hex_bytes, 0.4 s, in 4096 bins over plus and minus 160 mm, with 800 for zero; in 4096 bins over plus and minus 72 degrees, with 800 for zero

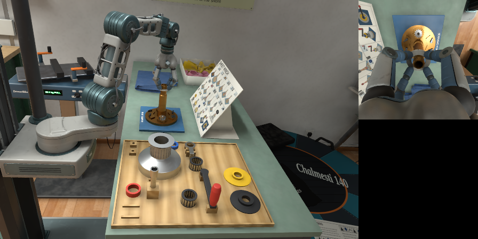R -19 511 1208, 0 100 0, -77 0 64, 44, tips 0 -31 157, 32 0 157, 0 32 157, -31 0 158. Base. Camera 1550, 5 50 87, 99 -10 0

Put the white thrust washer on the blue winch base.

8068029A5800800800D11800800800800800800800800800800800800800800800
